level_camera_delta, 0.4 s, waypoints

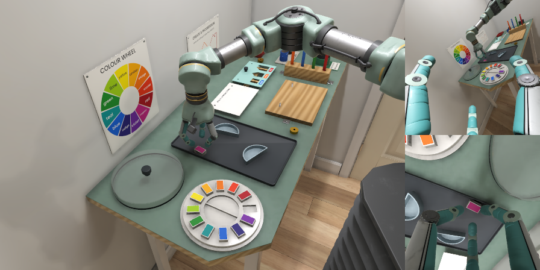R -40 596 663, 0 100 0, -77 0 63, 36, tips 0 -27 146, 22 13 146, -22 13 147. L 51 409 122, -23 7 97, 97 4 23, 142, tips 0 82 147, 71 -41 147, -71 -41 147. Base. Camera 1460, -4 66 75, 100 6 0

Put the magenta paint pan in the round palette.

R505528494499500500501t500501500i499499500m501499500 L500500500500500500500 B500500500
